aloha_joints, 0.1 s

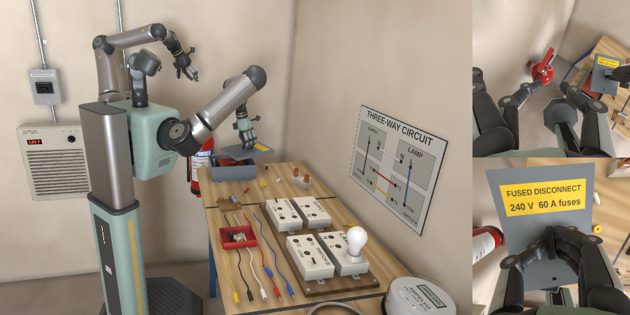R joints 133 25 -124 107 -73 23 -87, 537 -179 156, 15 -15 -98, -33 -94 9, 10, tips 0 -15 144, 23 13 146, 0 13 146, -23 13 146. L joints 166 35 -117 106 -75 35 -118, 503 168 448, 54 -10 -84, -16 -99 1, 27, tips 0 24 145, 23 -102 129, 0 -22 146, -23 -103 129. Torso joints 681. Base. Camera -702 -1111 721, 72 58 -38, 64 -77 2
[2.901, 0.607, -2.037, 1.850, -1.302, 0.619, -2.064, 0.22, 0.000, 0.024, 0.145, 0.023, -0.102, 0.129, 0.000, -0.022, 0.146, -0.023, -0.103, 0.129, 2.329, 0.437, -2.156, 1.876, -1.276, 0.393, -1.515, 0.08, 0.000, -0.015, 0.144, 0.023, 0.013, 0.146, 0.000, 0.013, 0.146, -0.023, 0.013, 0.146, 0.681, 0.000, 0.000, 0.000]

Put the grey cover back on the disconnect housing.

[2.900, 0.608, -2.037, 1.850, -1.301, 0.617, -2.064, 0.22, 0.000, 0.024, 0.145, 0.023, -0.102, 0.129, 0.000, -0.022, 0.146, -0.023, -0.102, 0.129, 2.359, 0.375, -2.124, 1.970, -1.267, 0.448, -1.173, 0.00, 0.000, 0.014, 0.128, 0.023, -0.003, 0.140, 0.000, -0.004, 0.139, -0.023, -0.002, 0.140, 0.681, 0.000, 0.000, 0.000]
